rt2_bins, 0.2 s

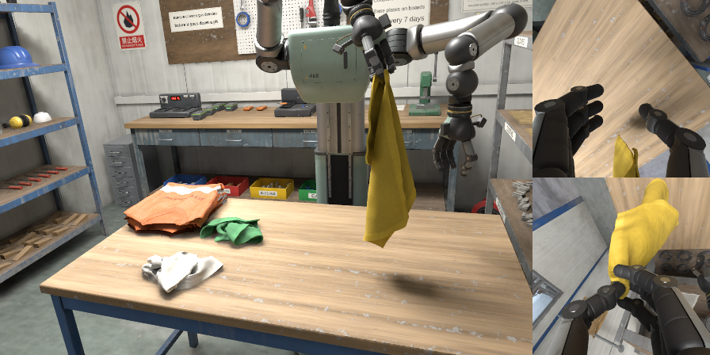R 622 220 1339, 48 34 -81, -87 27 -41, 1, tips 0 -4 142, 23 0 143, 0 15 149, -23 0 144. L 470 413 1055, 0 0 -100, 79 61 0, 45, tips 0 32 145, 23 -31 146, 0 -31 147, -23 -31 147. Base. Camera 1663 291 1449, -89 -33 -33, -32 94 -8

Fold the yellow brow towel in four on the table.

0 128 128 128 127 128 128 255 128 128 128 128 128 128 128 128 128 128 128 128 128 128 128 128 127 129 165 128 128 128 128 128 128 128 128 128 128 128 128 128 128 128
